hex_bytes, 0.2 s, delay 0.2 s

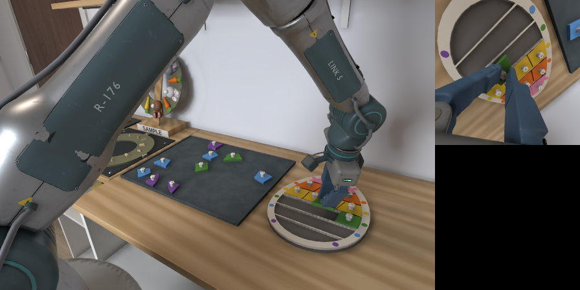R 233 435 586, -4 96 28, 7 -27 96, 13. Base. Camera 496, -3 43 90, 100 7 0

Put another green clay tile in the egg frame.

800800800800800800E82800800800
